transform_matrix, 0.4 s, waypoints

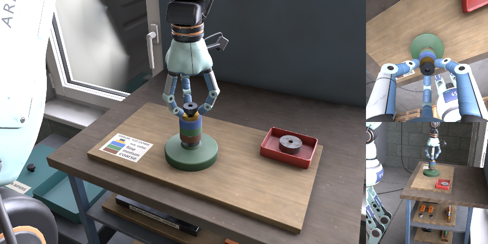R 454 38 146, 0 0 -100, -80 -60 0, 36, tips 0 -26 146, 23 13 146, -22 14 146. Base. Camera -65 -233 494, 73 40 -55, 47 -88 -3
matrix: 0.597 -0.803 0.002 0.454 -0.803 -0.597 -0.004 0.038 0.004 0.000 -1.000 0.146; gripper: 0.036; thumb: 0.000 -0.026 0.146; index: 0.023 0.013 0.146; middle: -0.022 0.014 0.146
base: 0.000 0.000 0.000

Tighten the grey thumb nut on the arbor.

matrix: 1.000 -0.030 0.004 0.454 -0.030 -1.000 -0.001 0.038 0.004 0.001 -1.000 0.146; gripper: 0.037; thumb: 0.000 -0.027 0.146
